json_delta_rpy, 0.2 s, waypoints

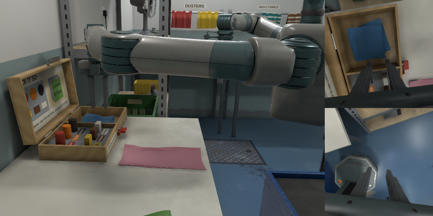R 389 -249 158, 0 0 -100, 0 -100 0, 40. L 718 231 112, 0 0 -100, -90 -44 0, 37. Base. Camera 40 1006 426, 44 -84 -31, -88 -47 1

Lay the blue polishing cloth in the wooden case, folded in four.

{"right": {"position": {"x": -0.4, "y": -0.1, "z": 0.1}}, "left": {"position": {"x": -0.5, "y": 0.6, "z": -3.3}, "rotation": {"roll": 0.0, "pitch": 0.1, "yaw": 0.5}}}
